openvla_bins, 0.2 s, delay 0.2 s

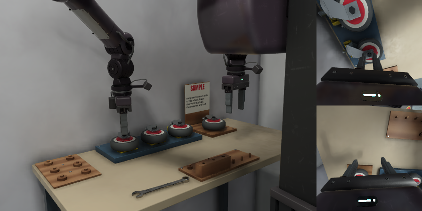R 281 9 1076, 3 98 20, -72 16 -68, 70. L -115 82 993, 3 98 20, 20 19 -96, 20. Base. Camera 1202, -3 -98 -20

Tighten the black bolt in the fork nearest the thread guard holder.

128 128 128 128 128 128 163 135 107 113 128 128 128 138 128 128 128
